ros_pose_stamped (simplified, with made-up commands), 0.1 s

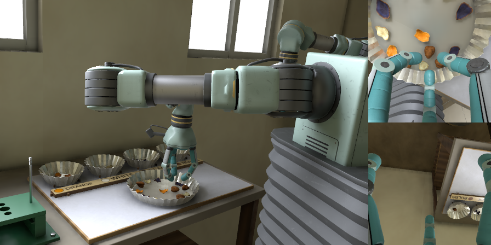R 448 -64 259, 0 0 -100, 0 100 0, 142, tips 0 -82 147, 71 41 147, -71 41 147. L 358 317 68, 0 0 -100, 100 -1 0, 27, tips 0 22 146, 18 -11 146, -18 -11 147. Base. Camera -560 646 468, 91 -33 -24, -32 -94 9
right_pose: {position: {x: 0.4478, y: -0.0643, z: 0.2586}, orientation: {x: -0.001, y: -1.000, z: -0.001, w: 0.001}}
right_gripper: {position: 0.1421}
right_thumb: {thumb_x: 0.0000, thumb_y: -0.0818, thumb_z: 0.1467}
right_index: {index_x: 0.0707, index_y: 0.0408, index_z: 0.1467}
right_middle: {middle_x: -0.0707, middle_y: 0.0408, middle_z: 0.1467}
left_pose: {position: {x: 0.3575, y: 0.3172, z: 0.0679}, orientation: {x: 0.709, y: 0.705, z: 0.002, w: 0.000}}
left_gripper: {position: 0.0268}
left_thumb: {thumb_x: 0.0000, thumb_y: 0.0219, thumb_z: 0.1464}
left_index: {index_x: 0.0184, index_y: -0.0107, index_z: 0.1463}
left_middle: {middle_x: -0.0181, middle_y: -0.0105, middle_z: 0.1467}
base: {forward: 0.0000, left: 0.0000, turn_left: 0.000}

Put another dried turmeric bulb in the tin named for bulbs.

right_pose: {position: {x: 0.4478, y: -0.0643, z: 0.2586}, orientation: {x: -0.001, y: -1.000, z: -0.001, w: 0.002}}
left_pose: {position: {x: 0.3574, y: 0.3171, z: 0.0359}, orientation: {x: 0.710, y: 0.705, z: 0.002, w: 0.001}}
left_gripper: {position: 0.0309}
left_thumb: {thumb_x: 0.0000, thumb_y: 0.0238, thumb_z: 0.1464}
left_index: {index_x: 0.0204, index_y: -0.0120, index_z: 0.1464}
left_middle: {middle_x: -0.0202, middle_y: -0.0118, middle_z: 0.1467}
base: {forward: 0.0001, left: 0.0001, turn_left: -0.001}
